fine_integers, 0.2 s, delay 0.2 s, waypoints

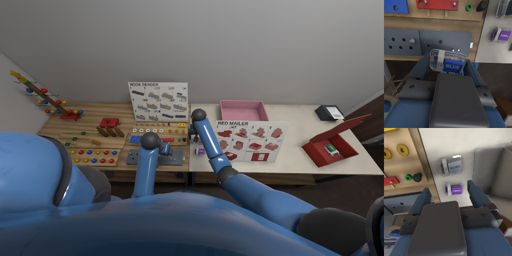R 501 37 111, 1 -2 -100, 17 -98 2, 91. L 348 215 162, 19 0 -98, 0 -100 0, 81. Base. Camera 100 12 848, 53 8 -84, 16 -99 0
50098,3658,11149,31101,2732,55,9123,34797,21460,16242,31256,13,2950,8116,0,0,0

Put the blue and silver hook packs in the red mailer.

52919,2489,8949,31056,2867,73,9123,34780,21458,16246,31242,4,2926,7900,-18,-31,1
